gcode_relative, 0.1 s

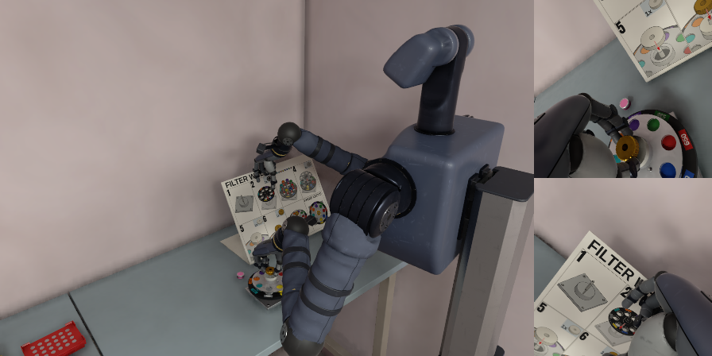R 630 -80 267, 0 0 -100, 100 -8 0, 40, tips 15 9 124, 15 84 125, 7 43 74, -10 40 66, -22 39 59. L 449 91 88, 0 1 -100, -100 -5 0, 23, tips 16 -28 124, 23 -67 125, 6 -67 125, -10 -40 64, -21 -39 58. Camera -285 845 891, 63 -65 -42, -72 -69 -3

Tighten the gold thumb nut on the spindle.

T1 G91 G1 X0.0 Y0.0 Z0.0 A0.0 B0.0 C0.0 S39.7
T2 G91 G1 X0.3 Y0.3 Z0.0 A-0.1 B0.2 C-11.5 S8.0
T2 M100 (thumb) -0.2 -1.5 -0.4
T2 M100 (index) -0.1 1.7 -0.5
T2 M100 (ring) 0.2 0.0 -1.1
